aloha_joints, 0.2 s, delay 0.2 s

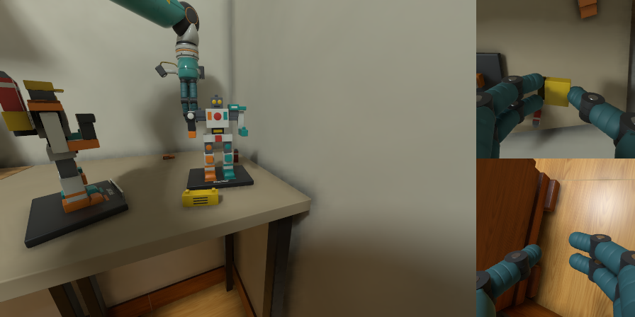R joints 41 -11 146 44 86 23 88, -127 -243 275, -62 -1 -78, 52 74 -42, 25, tips 0 -22 145, 12 21 147, -12 21 147. L joints 133 67 -107 72 -65 82 54, 613 293 920, -1 0 -100, 90 44 -1, 22, tips 0 19 144, 12 -19 147, -12 -19 147. Torso joints 370. Base. Head 16 17. Camera 183 26 938, 92 27 -29, 28 -96 0
[2.324, 1.174, -1.869, 1.265, -1.129, 1.438, 0.939, 0.17, 0.000, 0.019, 0.144, 0.012, -0.019, 0.147, -0.012, -0.019, 0.147, 0.720, -0.199, 2.554, 0.759, 1.502, 0.409, 1.541, 0.20, 0.000, -0.022, 0.145, 0.012, 0.021, 0.147, -0.012, 0.021, 0.147, 0.370, 0.000, 0.000, 0.000, 0.283, 0.299]

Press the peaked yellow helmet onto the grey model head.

[2.485, 1.187, -1.859, 1.504, -1.060, 1.510, 1.230, 0.06, 0.000, 0.005, 0.139, 0.012, -0.004, 0.141, -0.012, -0.006, 0.142, 0.713, -0.198, 2.546, 0.749, 1.493, 0.412, 1.556, 0.20, 0.000, -0.021, 0.146, 0.012, 0.021, 0.147, -0.012, 0.021, 0.147, 0.371, 0.000, 0.000, 0.000, 0.282, 0.300]
